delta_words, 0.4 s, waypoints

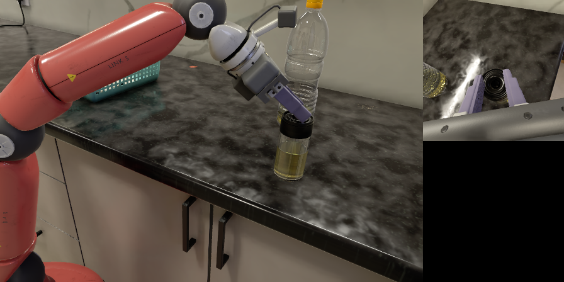R 151 234 515, 74 67 5, 7 0 -100, 31. Camera 1209, 2 50 86, 100 -3 0

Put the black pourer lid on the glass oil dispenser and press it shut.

R right 2 down 2 near 1 tipleft 3
